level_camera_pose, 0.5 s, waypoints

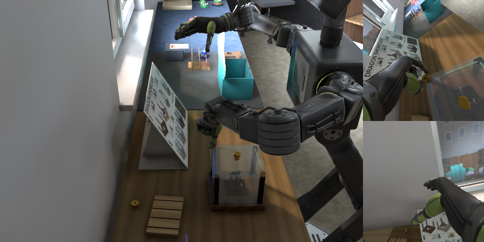R 28 477 1237, -50 47 -72, -86 -35 37, 96, tips 15 -12 123, 21 106 124, 4 106 125, -13 107 122, -28 104 102. L 92 779 1068, 0 100 0, 15 0 -99, 11, tips 3 -30 124, 27 -66 125, 7 -45 69, -9 -41 62, -21 -41 56. Camera 1754, -1 54 84, 100 2 0
R507619559450547428414465537096t500500500i500500500m500500500r500500500l500500500 L523695517500600500515500401011t500500500i500500500m500500500r500500500l500500500

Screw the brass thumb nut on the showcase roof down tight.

L523695517500600500515500401000t513488497i490512496m500500499r500500499
